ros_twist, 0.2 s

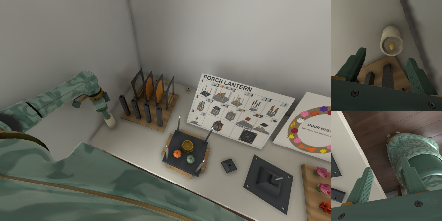R 123 -313 160, 1 -1 -100, -99 12 -1, 48. L 349 477 148, -1 -2 -100, 62 78 -2, 69. Base. Head 24 55. Camera 92 29 756, 52 23 -82, 40 -92 0

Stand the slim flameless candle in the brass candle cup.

right_twist: {linear: {x: 0.000, y: 0.000, z: 0.000}, angular: {x: 0.00, y: 0.00, z: 0.00}}
right_gripper: {position: 0.048}
left_twist: {linear: {x: 0.002, y: 0.043, z: -0.018}, angular: {x: 0.02, y: 0.04, z: 0.09}}
left_gripper: {position: 0.069}
cmd_vel: {linear: {x: 0.000, y: 0.000}, angular: {z: 0.00}}
head: {pan: 0.00, tilt: 0.00}
